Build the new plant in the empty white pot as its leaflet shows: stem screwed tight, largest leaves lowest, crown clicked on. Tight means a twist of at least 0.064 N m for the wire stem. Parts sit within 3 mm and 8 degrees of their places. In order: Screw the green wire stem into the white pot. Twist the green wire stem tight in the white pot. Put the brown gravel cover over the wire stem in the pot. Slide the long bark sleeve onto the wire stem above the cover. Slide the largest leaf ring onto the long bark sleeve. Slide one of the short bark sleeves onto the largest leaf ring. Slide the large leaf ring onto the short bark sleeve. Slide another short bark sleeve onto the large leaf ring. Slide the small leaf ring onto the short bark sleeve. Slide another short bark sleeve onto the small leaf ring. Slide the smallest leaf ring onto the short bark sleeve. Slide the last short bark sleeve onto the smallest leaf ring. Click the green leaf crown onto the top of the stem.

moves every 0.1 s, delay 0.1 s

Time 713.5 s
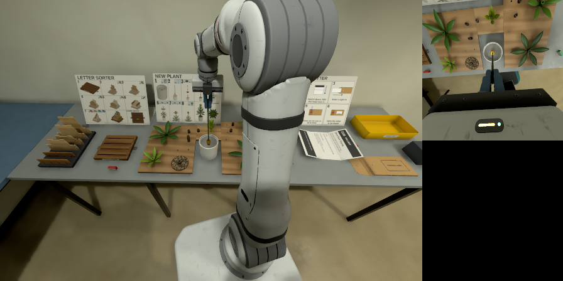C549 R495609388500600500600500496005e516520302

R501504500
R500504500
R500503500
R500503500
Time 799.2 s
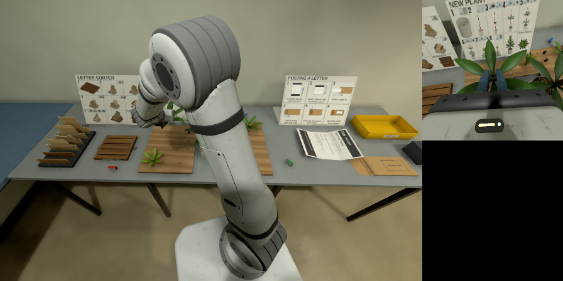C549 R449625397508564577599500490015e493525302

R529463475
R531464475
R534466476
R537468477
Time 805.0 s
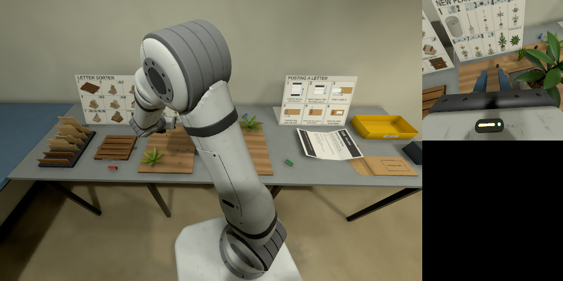C549 R450634395517561577598499479025e489527304

R484543527500503500500
R492545527500503500500
R499546526500504501500
R508546526499504501500
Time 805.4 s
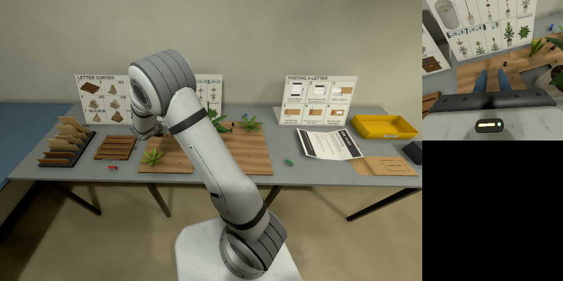C549 R445652406521562576597499474025e475541318

R515544525499504501500
R524539523499505501500
R530532520499505500500
R531522516499504500500
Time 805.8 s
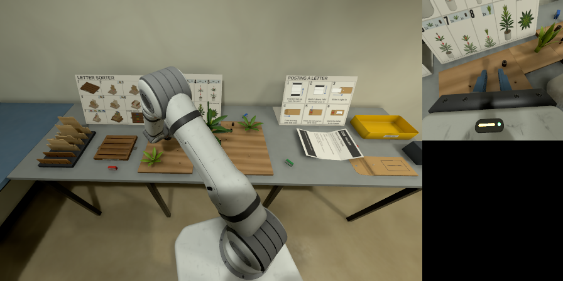C549 R452670416526563573594500467025e471555331

R527513511499503501500
R518505505
R510501502500501500500
R504500501
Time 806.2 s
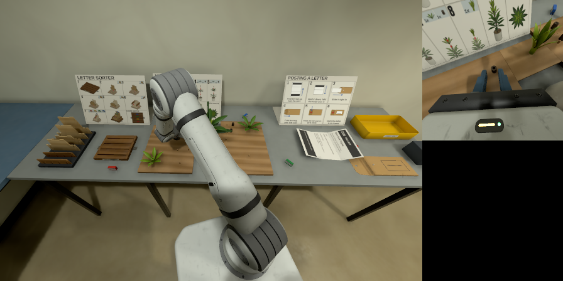C549 R462675420528564571593500464025e474558337

R502500500
hold
hold
hold
hold
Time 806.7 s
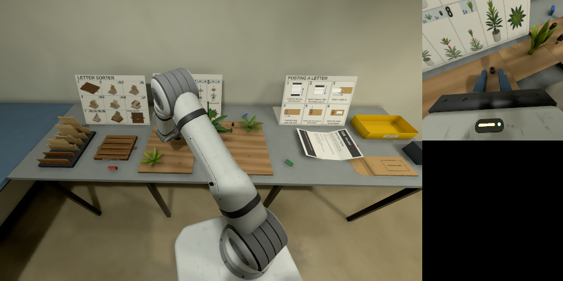C549 R463676421528564571593500463025e475558338

hold
R501503504
R502506507
R504509510
R504510511
R504510511
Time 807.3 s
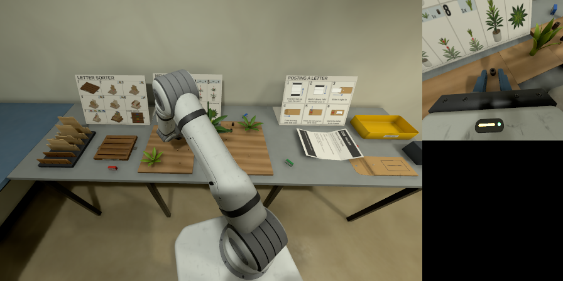C549 R464678423529564571593500463025e475561340

R504509510
R503506507
R502504504
hold
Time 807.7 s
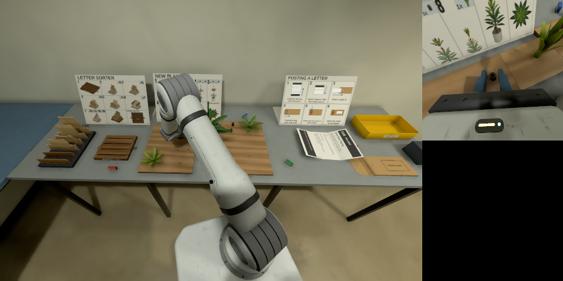C549 R465682427529564571593500463025e475565343

hold
R500500500499500500475
hold
hold
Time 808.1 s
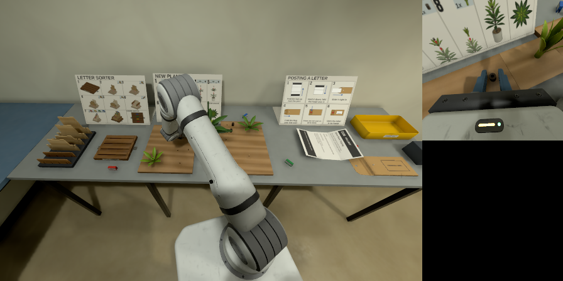C549 R465682428528564571593500463025e475565343

R500499500
hold
hold
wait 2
R500494500
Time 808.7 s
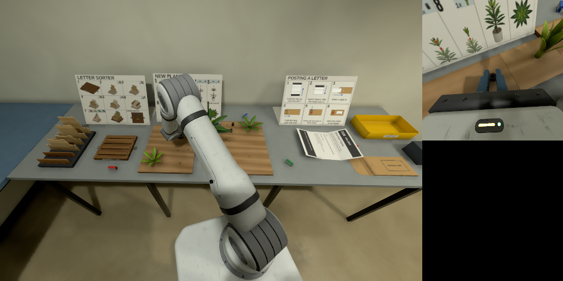C549 R465682428529565571593500463014e476565343

R500488500
R496486500
R491488501
R481486502499501501500
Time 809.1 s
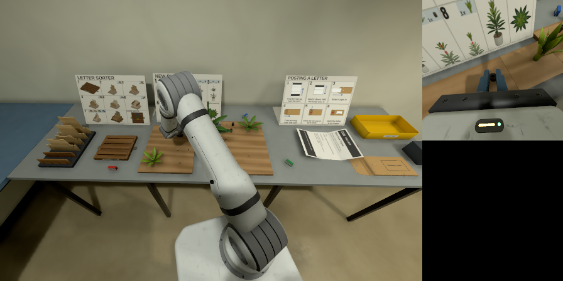C549 R464678428528565571593500463014e476562342

R473479502
R469470498498500501500
R470462494498500501500
R477456488
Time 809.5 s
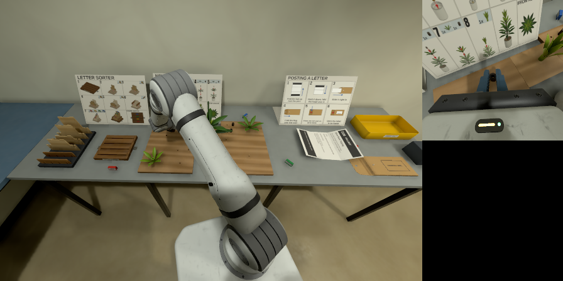C549 R453668428528566569593500462014e474560338

R487454482499500500500
R498454477499500500500
R507455474
R515457472
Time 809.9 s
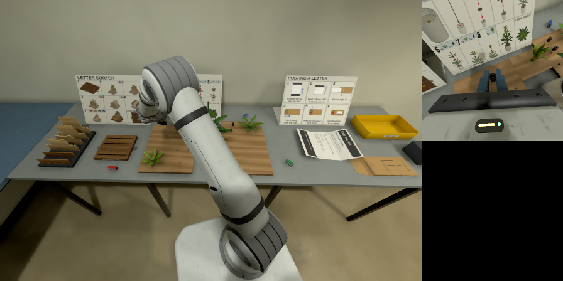C549 R449648420528567568593500462014e476548328

R520460471
R524462471
R527464472
R529465472
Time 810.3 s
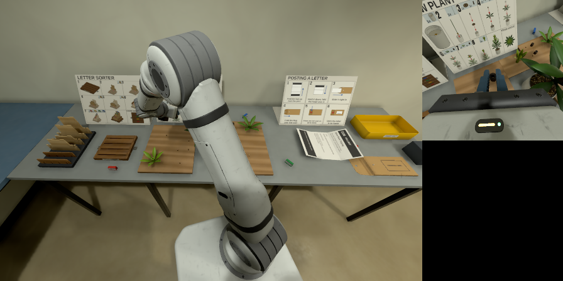C549 R457631408528567569593500463014e486533314

R531467472
R532468472501501499500
R534468473
R535468474
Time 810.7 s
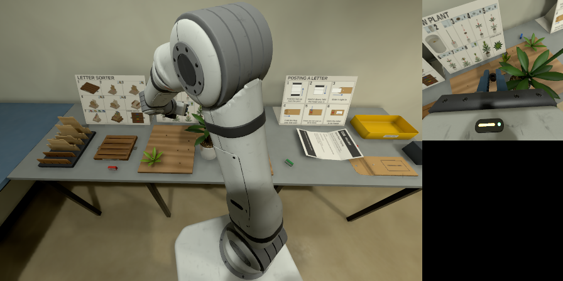C549 R470617396528567569593500462014e499522300

R535469475500500500500
R534469476501500499500
R533469479501500499500
R528473485501500499500
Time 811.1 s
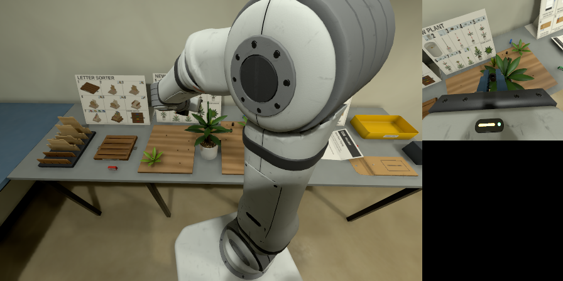C549 R484604385528566570593500463014e514516283

R521478491
R512485496
R506490499501500500500
hold
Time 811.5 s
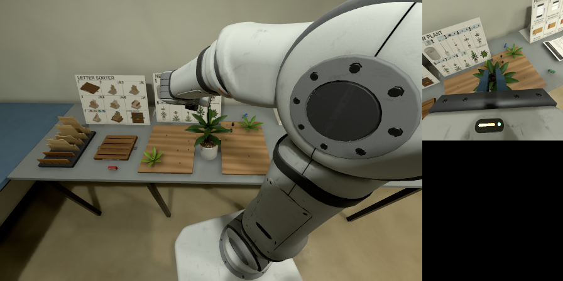C549 R492595382528565570593500463014e523515272

R501498500
hold
hold
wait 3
R503500506
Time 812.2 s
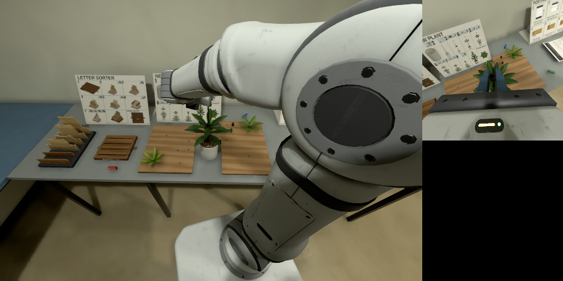C549 R492594382528565571593500463014e524515271

R505500513
R507500519
R507501520
R505504515
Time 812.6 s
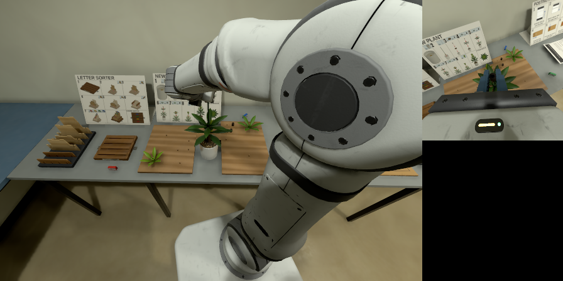C549 R495595388528565571593500463014e523515274

R503507507
R501509502
R500510500
R500517500
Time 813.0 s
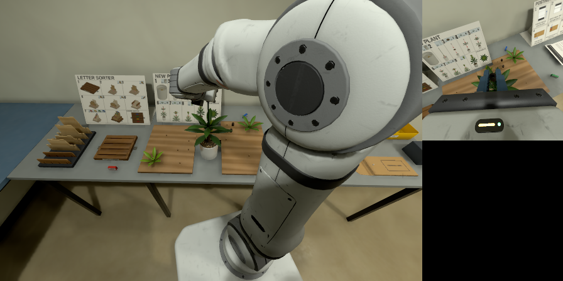C549 R496598391528565571593500463014e521515277

R500524500
R500533500500500499500
R500539500
R500541500
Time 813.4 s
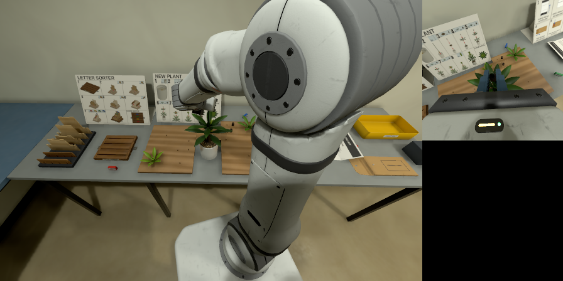C549 R496609391529564571593500463014e517516282

R500539499
R500532499
R500524500
R500515500
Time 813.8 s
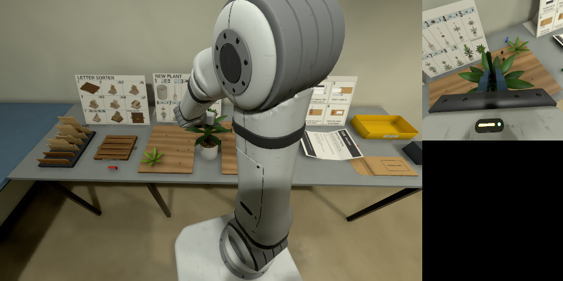C549 R496624390529564571593499463014e512518292

R500508499500500500510
R500503499500500500509
R500501500
hold
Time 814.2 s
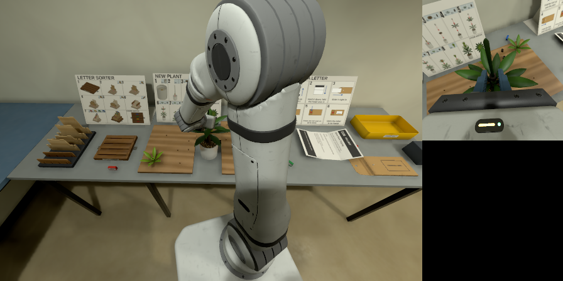C549 R496628390529564571593500463024e510519295

hold
hold
R498495495
R496490490
R494487487
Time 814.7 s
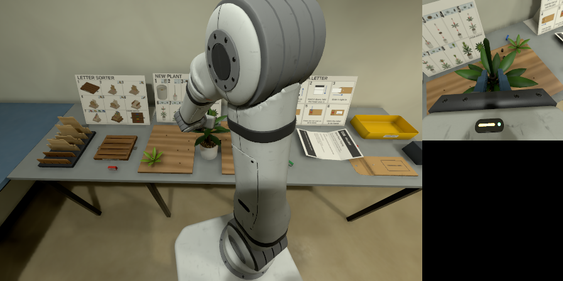C549 R495627390529564571593500463023e510519294

R495488487500499501500
R497489486498495502500
R502489484496491503500
R516491486494489504500
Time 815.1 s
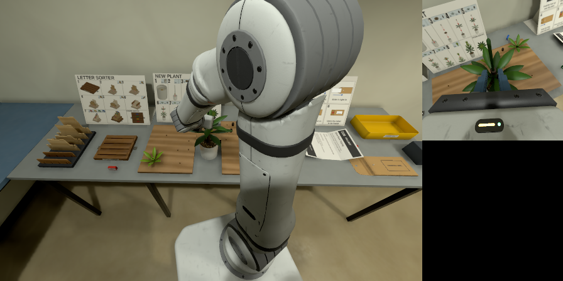C549 R493622384526565571594501466023e514517287

R530494490493490504500
R541496498494493504500
R548499504496496503500
R551503510497498501500
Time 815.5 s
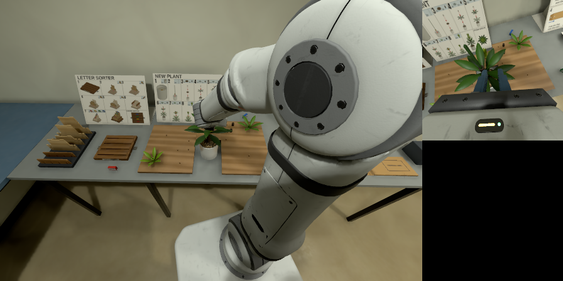C549 R504619380512573568598504479023e523515275

R550508513497499500500
R548513518497498500500
R545517521497496500500
R538520523497495500500
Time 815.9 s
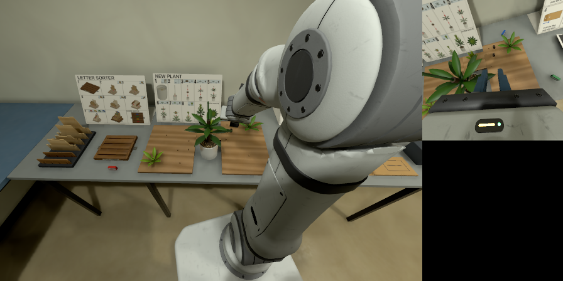C549 R525622385508576565598505482023e524515278

R532522523497494500500
R528525526498492500500
R526529529499490500500
R523532533500488500500
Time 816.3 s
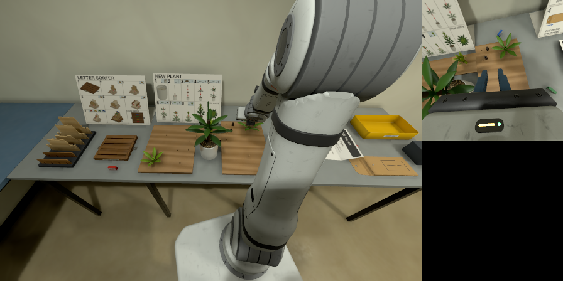C549 R540632395501578562600505491023e528518295

R520533534501487500500
R518535534502486500500
R516536534503485500500
R516537533504485500500
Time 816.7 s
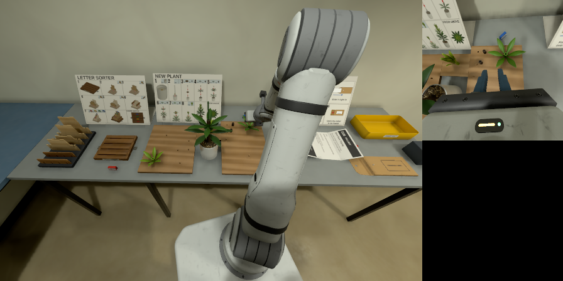C549 R549647409489578562599506510023e538527317

R515537533505485500500
R516536531506485500500
R516535528507486500500
R515530522507488500500
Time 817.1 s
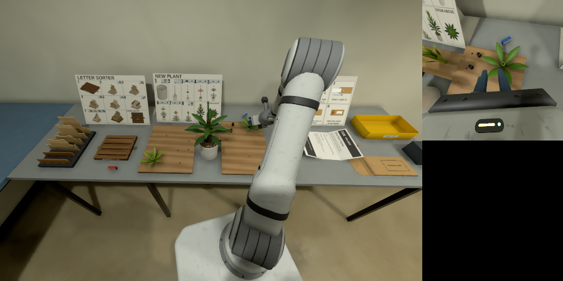C549 R556663422475574562594504533023e549543336

R513523517506491499500
R509514511504494499500
R505507505503497500500
R502503502
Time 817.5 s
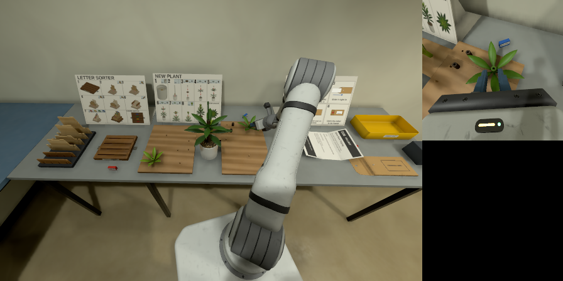C549 R561674430466569564589501546023e558555344

R501501501
hold
hold
hold
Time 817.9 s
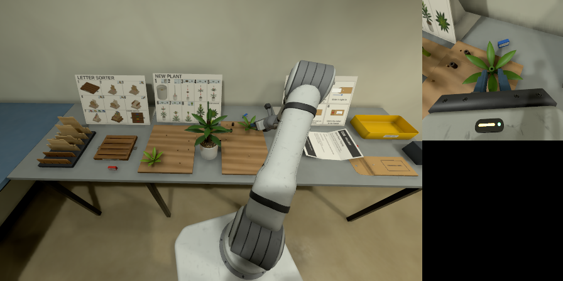C549 R562674430466568565588500547023e559557345

R500500500
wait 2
R500500500
R498503503
R496507506
R494511508500499499500
R493512510
R493511510500500500500
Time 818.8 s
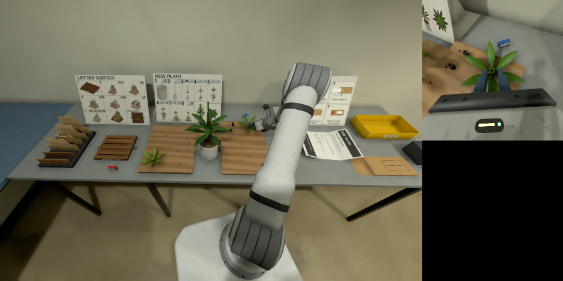C549 R560677433466568564588500547023e558559347

R495509509
R496506506
R497504504
hold
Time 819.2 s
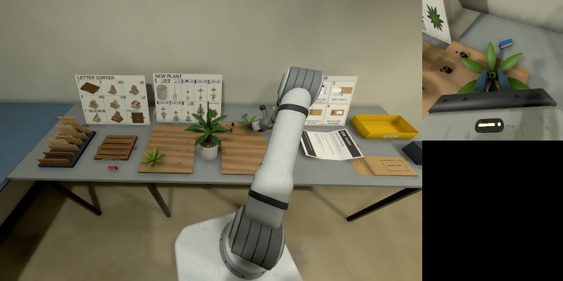C549 R558681436466568564588500547023e557563351

hold
R501500500500500500477
hold
hold
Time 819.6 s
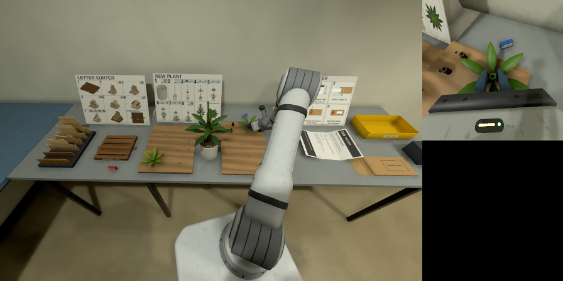C549 R558682437466568564588500547021e557564351

hold
hold
hold
R500493500
R500487499
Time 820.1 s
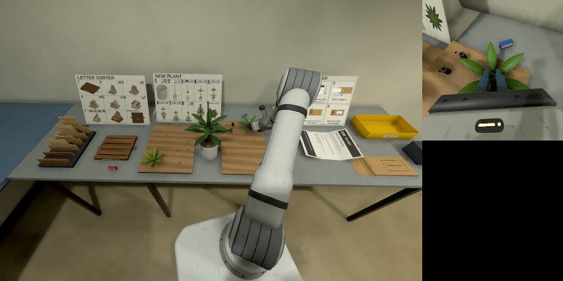C549 R558682437466568564588500547014e557564351

R499483496
R497482492
R494475486
R491467479
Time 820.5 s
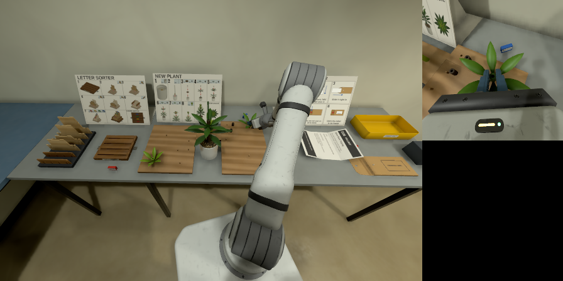C549 R557674434466568564588500547014e556559348

R488460473499500500500
R486457471
R484457470
R483457469
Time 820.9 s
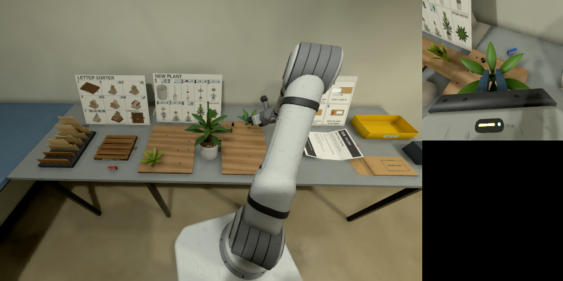C549 R552657424466569564588500547014e550544336

R482457469
R480458469
R479459469
R478459469
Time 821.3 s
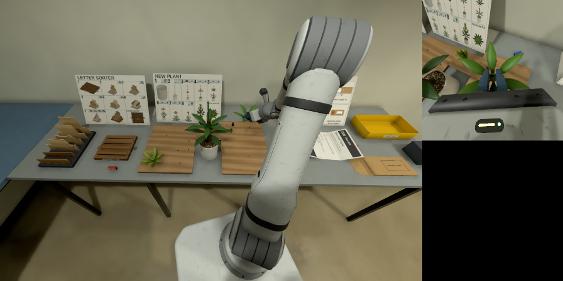C549 R544639411466569564588500547014e542529319

R477460469
R476460469
R475461469
R474462469
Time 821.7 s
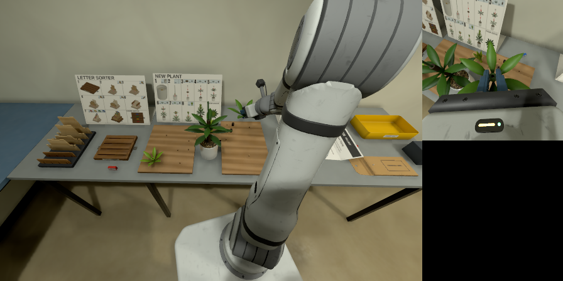C549 R536624399466569564588500547014e533519298

R472463470
R470463471
R468464472
R467467475
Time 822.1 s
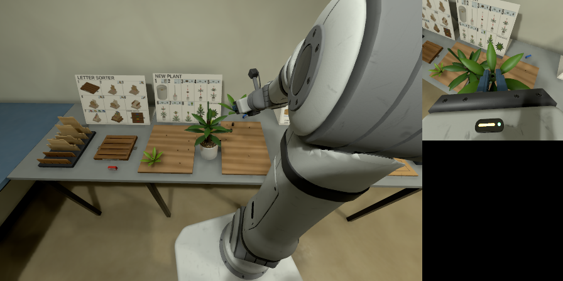C549 R522606385466569564588499547014e525515274

R470472481
R474478487500499501500
R482486494
R489492498
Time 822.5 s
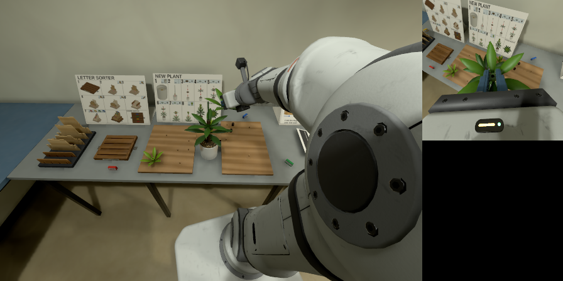C549 R510595378466569564588500547014e523516256

R495496501
R498498501
R499499500
hold
hold
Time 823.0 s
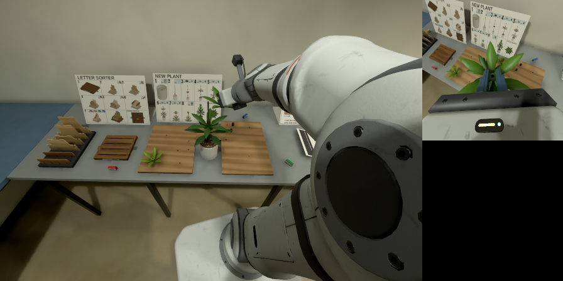C549 R508594378465569564588500547014e523516254

hold
hold
R495500504
R489500509
R484500515
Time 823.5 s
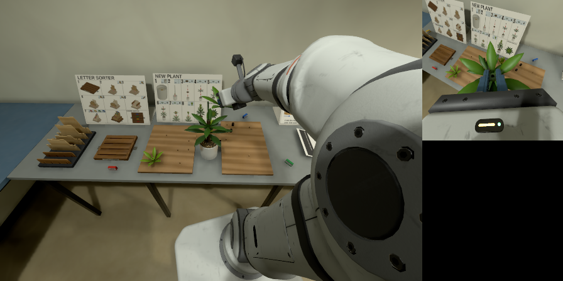C549 R507594379465568564588500547014e523516255

R481500517
R479500518
R479500518
R483501515
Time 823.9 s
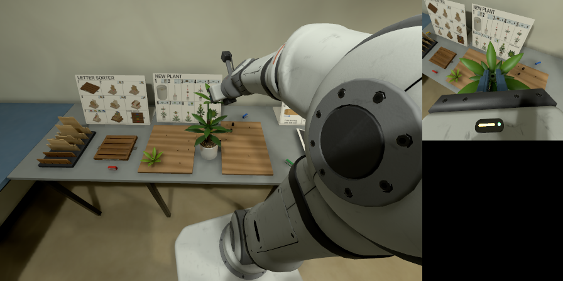C549 R500594385466569564588500547014e525515262

R488504510
R494505505
R498508502
R499511500501500500500
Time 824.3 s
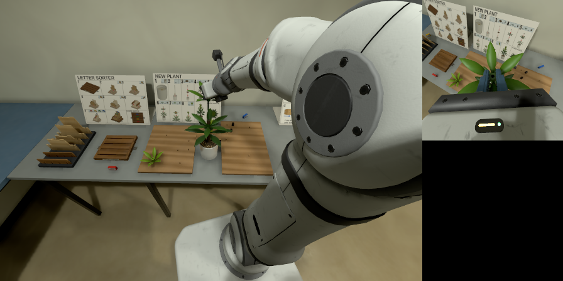C549 R494595390466569564588500547014e524515268

R500515500
R500523500
R500532500
R499537500
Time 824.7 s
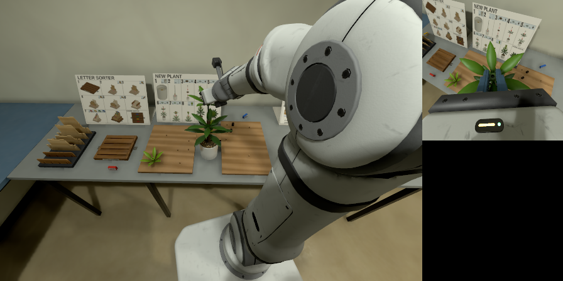C549 R494602390466568565588500547014e524515272

R500538500
R501532500
R501524500
R500515500
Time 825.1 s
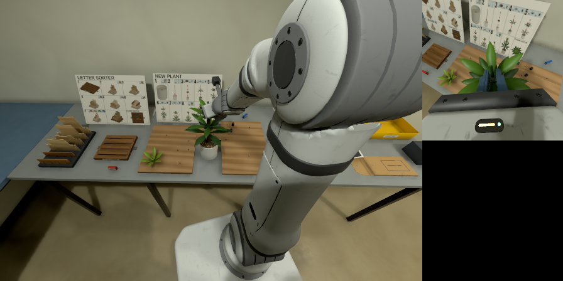C549 R494618390466568564588500547014e523516282

R500508500500500500510
R500504500500500500509
hold
hold
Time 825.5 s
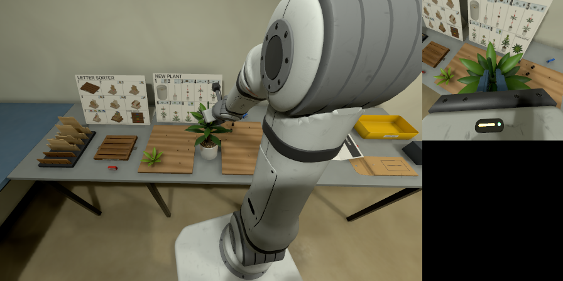C549 R494622390466568565588500547018e522516286

hold
hold
R502495495
R505489490
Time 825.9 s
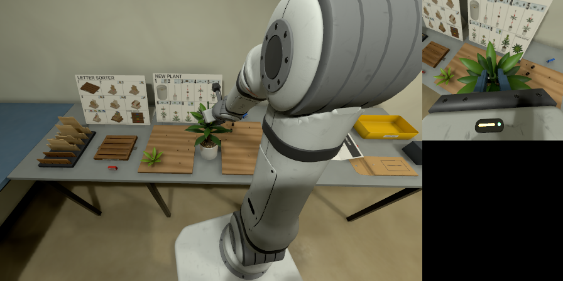C549 R494622390466568565588500547023e522516286

R511481485
R518477486501498501500
R530476493502497502500
R540479502503496502500
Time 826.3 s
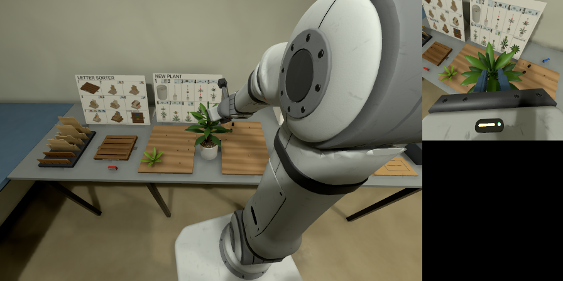C549 R500614385464567565587500549023e524515276

R546489513503496501500
R547500521502497501500
R544513527502499501500
R539522529
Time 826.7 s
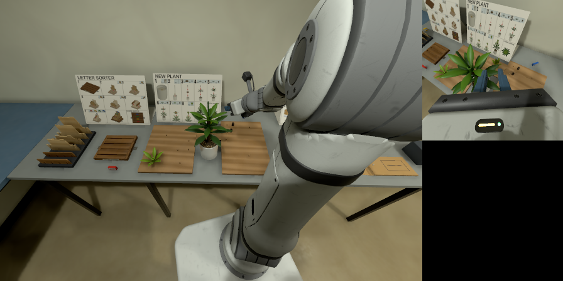C549 R519611390459564565585500553023e525515278

R532530531
R526534532
R521539532500501500500
R516541532500502500500
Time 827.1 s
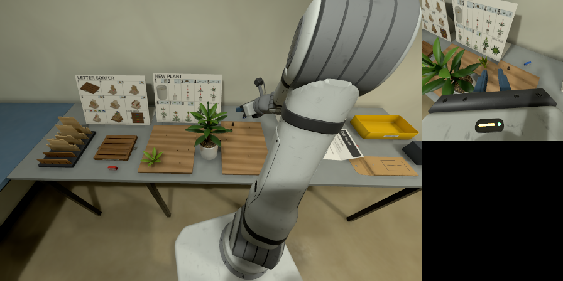C549 R532624403459563566585500553023e533519299

R512543531
R508544531500502499500
R505545530500502499500
R503545529500502499500
